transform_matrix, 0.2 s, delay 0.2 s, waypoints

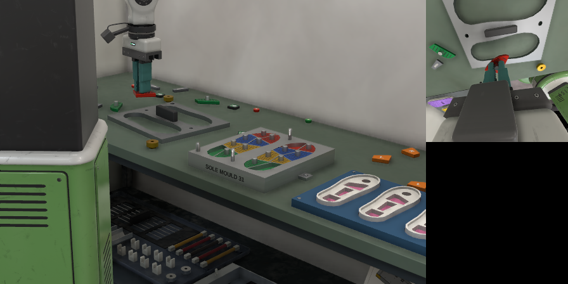R 662 -81 100, 0 0 -100, -74 -67 0, 10. Base. Camera -972 -242 531, 94 -1 -33, 0 -100 1
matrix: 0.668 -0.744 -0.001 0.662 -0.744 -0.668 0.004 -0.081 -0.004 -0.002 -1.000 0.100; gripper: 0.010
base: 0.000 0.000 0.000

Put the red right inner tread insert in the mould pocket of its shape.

matrix: 0.753 -0.657 0.000 0.628 -0.657 -0.753 0.000 -0.132 0.000 0.000 -1.000 0.100; gripper: 0.000
base: 0.000 0.000 0.001
